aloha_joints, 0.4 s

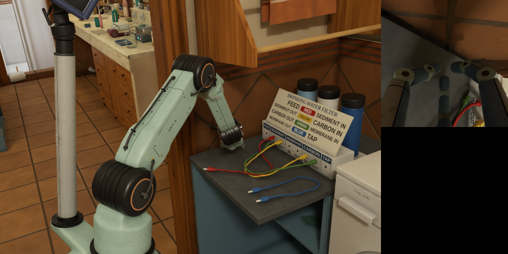R joints -12 40 98 -46 -29 84, 638 241 769, 64 52 -56, 76 -50 41, 18, tips 0 -16 147, 17 10 146, -14 8 147. Torso joints 137. Base. Camera -432 -716 1487, 60 69 -41, 73 -68 -7
[-0.210, 0.695, 1.712, -0.804, -0.514, 1.475, 0.13, 0.000, -0.016, 0.147, 0.017, 0.010, 0.146, -0.014, 0.008, 0.147, 0.137, 0.000, 0.000, 0.000]

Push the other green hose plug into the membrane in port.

[-0.205, 0.673, 1.750, -0.729, -0.510, 1.427, 0.12, 0.000, -0.016, 0.147, 0.017, 0.010, 0.146, -0.014, 0.008, 0.147, 0.137, 0.000, 0.000, 0.000]
